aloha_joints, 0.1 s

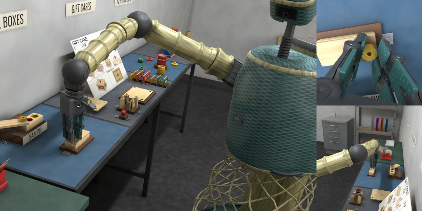R joints 113 22 61 78 115 77 -64, 873 -62 863, 0 0 -100, 93 38 0, 21. Torso joints 469. Base. Camera 1142 1048 1485, -43 -81 -39, -90 42 14
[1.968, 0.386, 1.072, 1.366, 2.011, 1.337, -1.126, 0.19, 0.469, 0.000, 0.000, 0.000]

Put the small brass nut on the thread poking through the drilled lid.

[1.995, 0.371, 1.023, 1.365, 2.053, 1.309, -0.705, 0.11, 0.469, 0.000, 0.000, 0.000]
